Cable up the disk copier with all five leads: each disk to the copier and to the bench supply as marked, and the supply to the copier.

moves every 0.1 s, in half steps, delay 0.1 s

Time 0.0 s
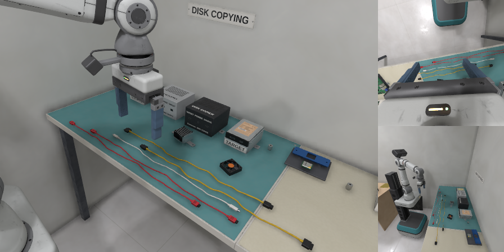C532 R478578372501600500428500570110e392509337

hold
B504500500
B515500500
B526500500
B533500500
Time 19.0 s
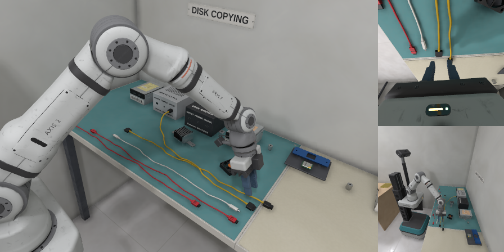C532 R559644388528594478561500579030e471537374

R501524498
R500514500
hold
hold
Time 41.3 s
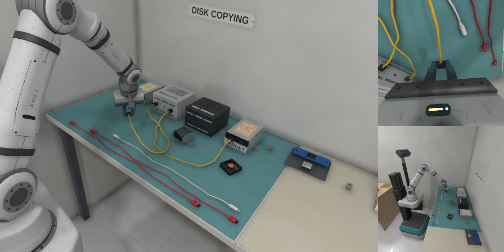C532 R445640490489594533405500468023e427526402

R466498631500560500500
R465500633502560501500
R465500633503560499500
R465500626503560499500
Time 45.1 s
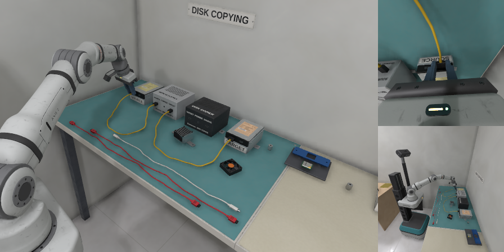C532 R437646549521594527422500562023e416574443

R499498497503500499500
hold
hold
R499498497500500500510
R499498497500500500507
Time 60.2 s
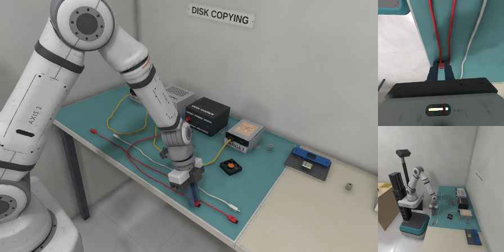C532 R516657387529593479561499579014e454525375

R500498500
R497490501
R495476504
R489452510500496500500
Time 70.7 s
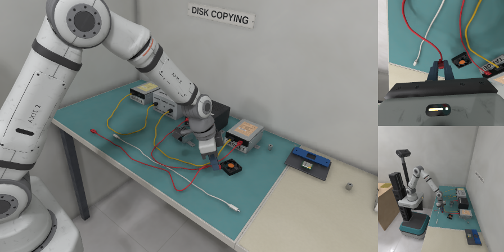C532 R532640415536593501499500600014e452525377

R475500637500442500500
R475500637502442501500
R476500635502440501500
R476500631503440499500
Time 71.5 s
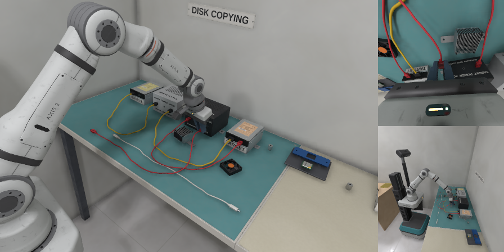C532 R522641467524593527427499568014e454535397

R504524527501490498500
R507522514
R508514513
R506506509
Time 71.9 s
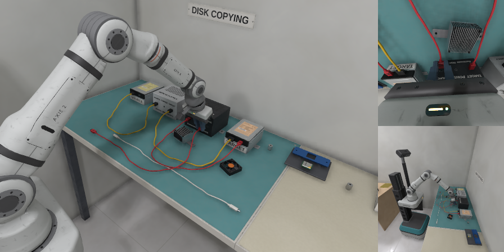C532 R523645474522593529421499561014e456540401

R506500506
hold
hold
hold
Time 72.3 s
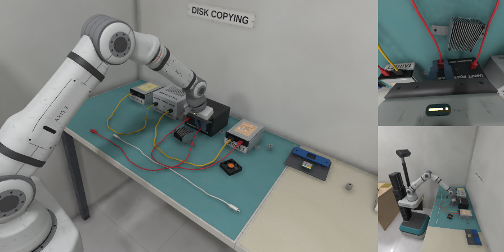C532 R524645476522593529421499561014e457541402

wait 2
R502502501
R503502502499500502500
R507504504
R512504508499498502500
R511502512
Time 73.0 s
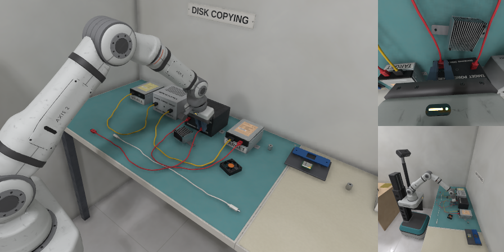C532 R525646476521593529421499561014e458542403

R512500515
R512500515
R513502516
R514502519
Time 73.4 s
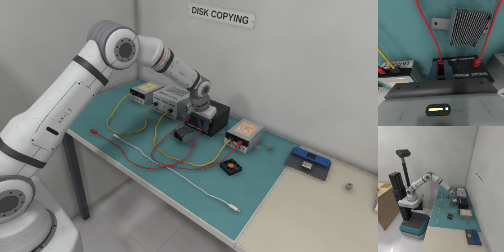C532 R527646478520594529420499560014e459545404

R516502520
R515502517
hold
R513502516
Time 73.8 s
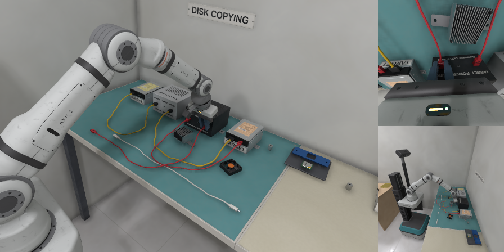C532 R528646479519594527421499561014e460547405

R511502512
R507502507
R503502502
R500502500
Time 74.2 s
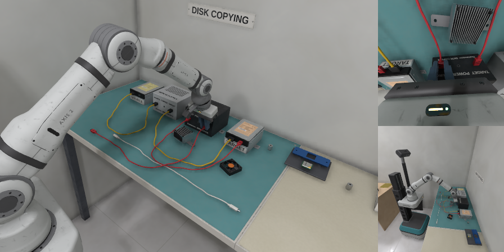C532 R528646479519594528420499560014e460546405

R499502497
hold
hold
R499502497498500499510
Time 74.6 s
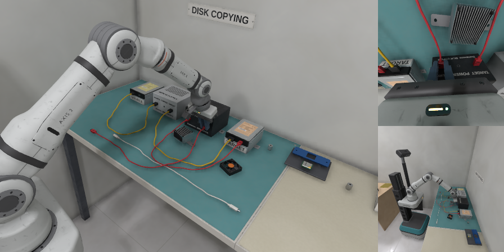C532 R528646479521593529420499560014e460545405

R499502497498500499507
hold
hold
R498496499
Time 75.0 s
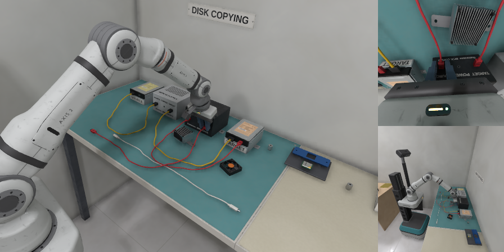C532 R528647479521593529420499560021e460545405

R495490497
R489482491
R480470482500492500500
R468462476500484500500
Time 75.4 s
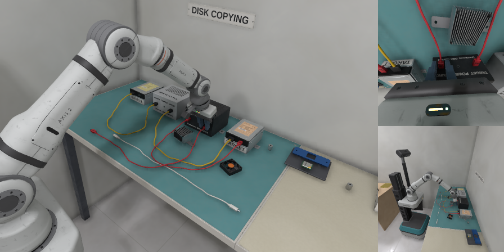C532 R527645478521594529420500560021e459544404

R445466478500472500500
R422478487499462502500
R397490497499452502500
R380496500500448500500
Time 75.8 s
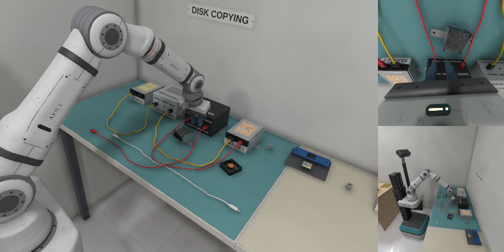C532 R516639474516594532411500545021e453535399

R367498501500446500500
R363498501500446500500
R362500503499446502500
R363500501499446502500
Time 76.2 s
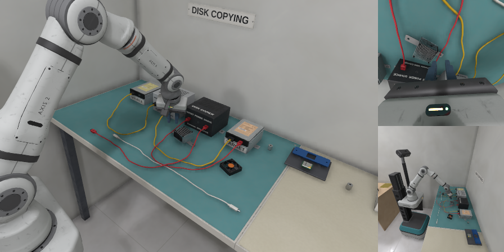C532 R490638475503594535400500509021e442528396

R365500502499446502500
R365500502500446500500
R362500503502444501500
R362500503502444501500
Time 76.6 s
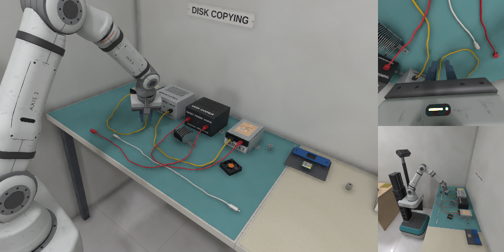C532 R462638475490594533404500471021e432524395

R365500502499446502500
R365500502499448502500
R369502503499452502500
R376506502500460500500
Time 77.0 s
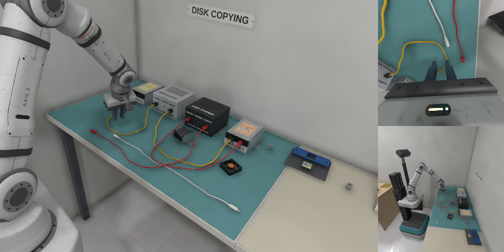C532 R434639476479594527422500437021e423522395

R401518502500472500500
R425530501502484501500
R460542500501492503500
R481544500
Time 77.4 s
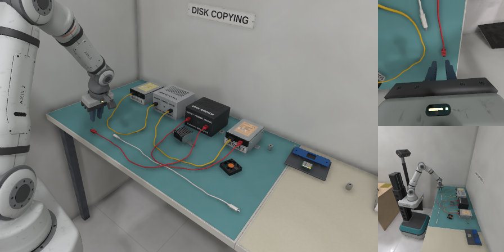C532 R413642476473594522437501422021e415522398

R497536501
R500522500
R500510500
hold
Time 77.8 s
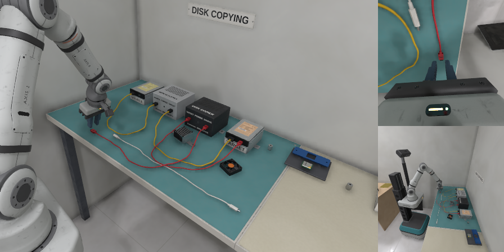C532 R410649476472594522439500421021e416525403

hold
hold
R500502500
R500508500
R501516498498500499500
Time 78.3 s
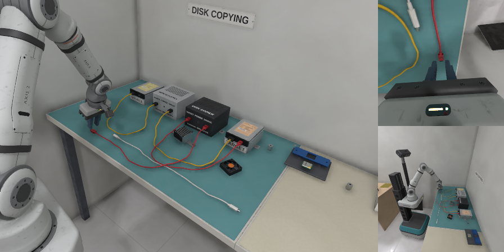C532 R410650476472594522438500421021e416525404

R501522498
R500526500
R500526500
R500520500
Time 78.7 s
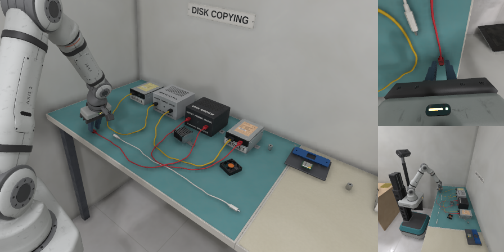C532 R411655476473594521438500421021e416527406

R500512500501500498479
hold
hold
hold
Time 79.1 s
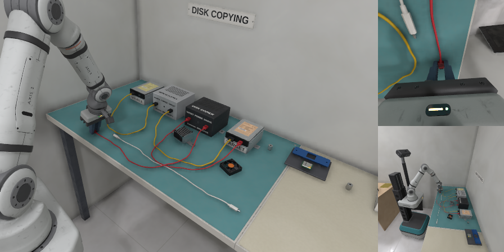C532 R411657476473594522438501421014e416529408

R500498500
R502488497
R506476494
R512452493500504500500
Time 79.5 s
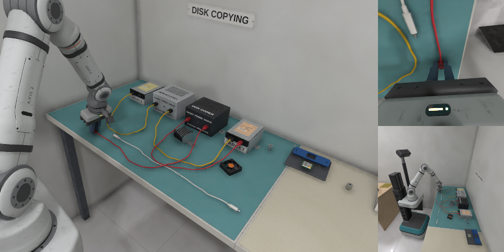C532 R411656476473594522438501421014e416528408

R517434497499512502500
R522432510500524500500
R528444530500534500500
R534466561500546500500
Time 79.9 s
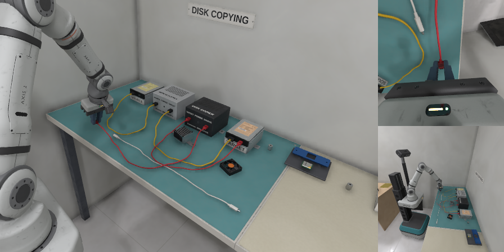C532 R415644477476594525430501429014e416523399

R539482583500554500500
R541496598500558500500
R541500606500558500500
R541500608502558501500
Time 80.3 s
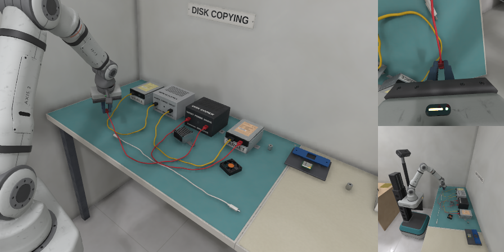C532 R423640494486594531408500460014e417525404

R541500608503558499500
R542500607503560499500
R542500607501560498500
R540500603500560500500
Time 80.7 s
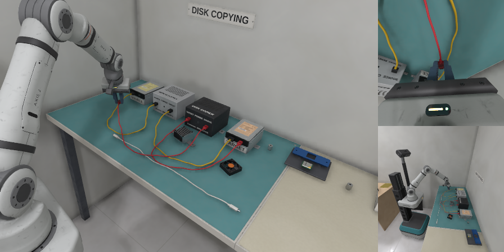C532 R431640516500594535400500500014e418535416

R537500596500558500500
R530506577503558499500
R523514556503556499500
R514520533501548498500
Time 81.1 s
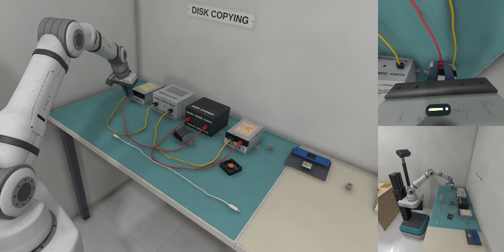C532 R438641534514594532408500540014e418549429

R510524521501538498500
R510522514500524500500
R510514511502512501500
R509506508
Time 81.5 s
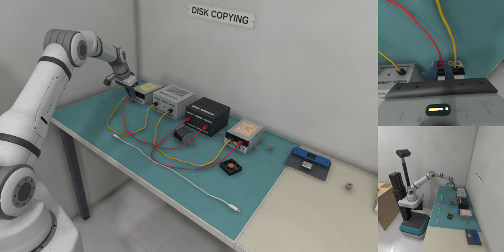C532 R441645538521594528420500560014e417558435

R504502505500502500500
hold
hold
hold
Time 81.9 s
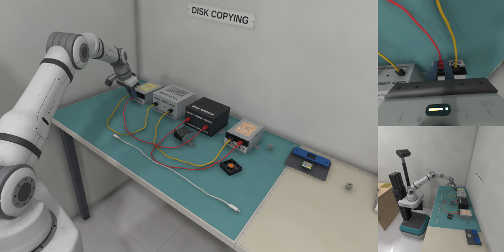C532 R442646539521594528421499561014e418560436

R500498500
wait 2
R502498501
R503500502
R507500504
R509502508500502500500
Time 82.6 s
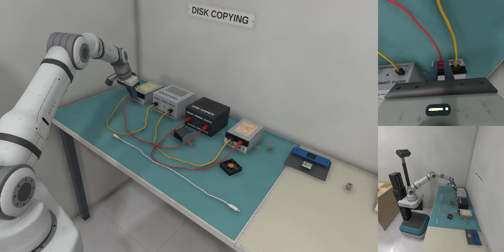C532 R442646540521594528421499561014e418561436

R511500512
R512500515
R513500516
R512498518
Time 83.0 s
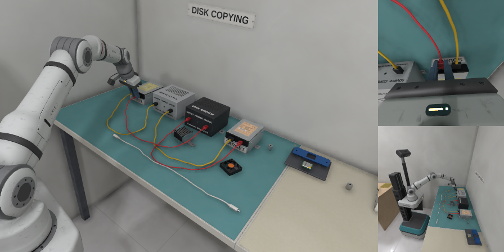C532 R444646542521594527422500562014e419564438

R514498519
R516498520
R514498519
R514498519
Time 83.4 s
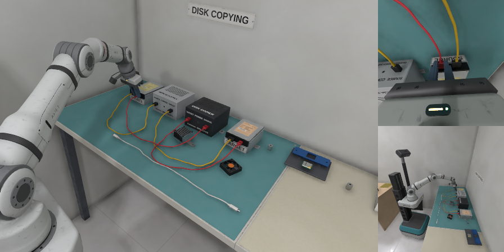C532 R445646543520594526422500562014e420568439

R513498516
R510498514
R506498509
R502498504
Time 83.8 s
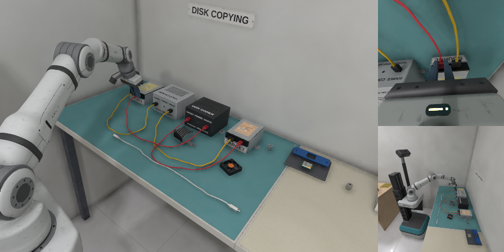C532 R445646543520594526422500562014e420568440

R500498500
R498498499
hold
hold
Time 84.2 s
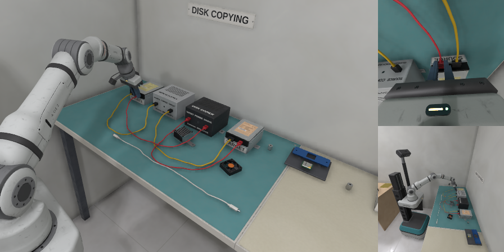C532 R445646543521594528422499562014e419566439

R498498499500500500510
R498498499500500500507
hold
hold
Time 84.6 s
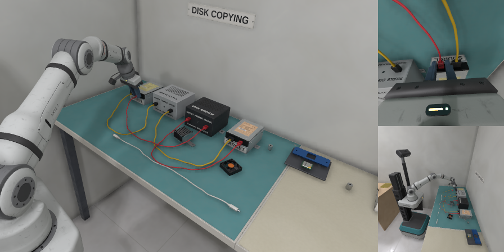C532 R445646543521594528422500562021e419566439

R501498498
R496492495
R493484488500498500500
R485472478500492500500
R481462466500484500500
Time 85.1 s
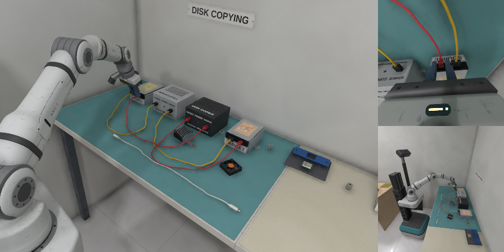C532 R444645542521594528421500562021e419563438

R481464449500472500500
R485476432500462500496
R489488414500452500500
R491496401497446501500
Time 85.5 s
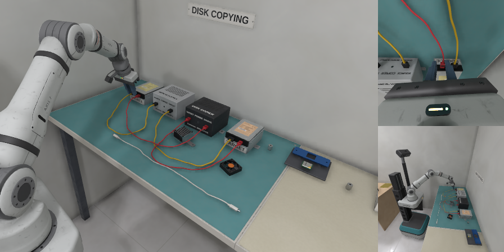C532 R441638532516593532411500546021e418549429

R492498392497444501500
R490500388500442500500
R491500386500442500500
R489500385498442499500
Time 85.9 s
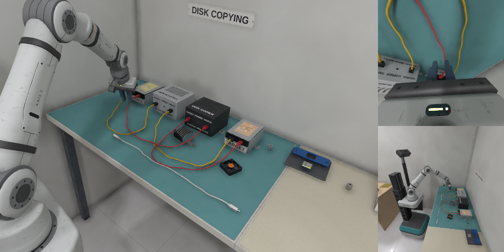C532 R439638511503593535400500509017e420534414

R490500388497442501500
R490500388497442501500
R489504392499442502500
R491510401500442500500
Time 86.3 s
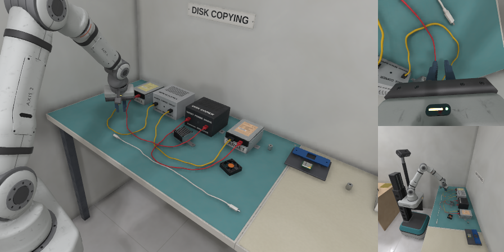C532 R437638488490594534405500469017e422524400

R492522421500442500500
R494534443498444499500
R496542469497452501500
R500544486499464502500
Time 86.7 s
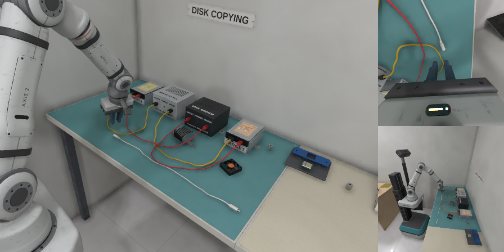C532 R435642471478594527424501435017e424522395

R501534496500476500500
R500522500500486500500
hold
R500504500
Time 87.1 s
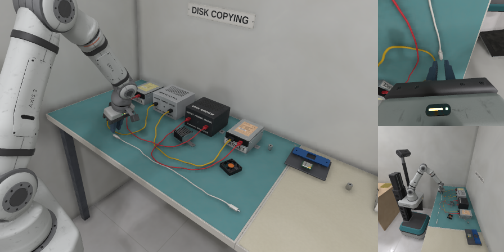C532 R435649469473594522439500421017e427525400

R500500500
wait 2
R501502498
R502508497
R502516497
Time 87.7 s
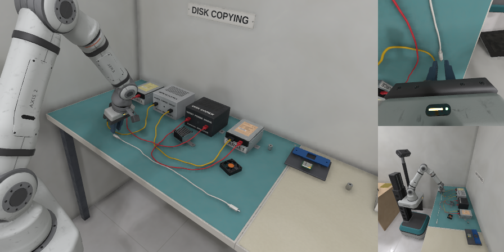C532 R435650470472594522439500421017e427525400

R504522498
R504526498499500497500
R501526498
R498520499
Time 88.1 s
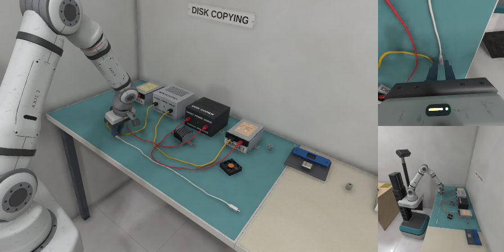C532 R436654469473594522439501421017e429527402

R500512500500500500483
hold
hold
hold
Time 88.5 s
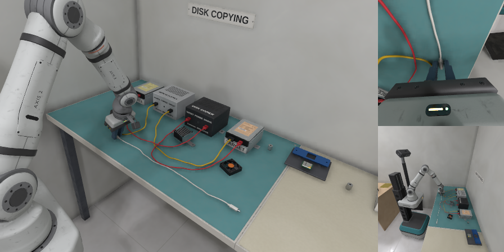C532 R436657469473594521439501421017e429529404

hold
hold
R500498500
R502490497
R506476494500502500500
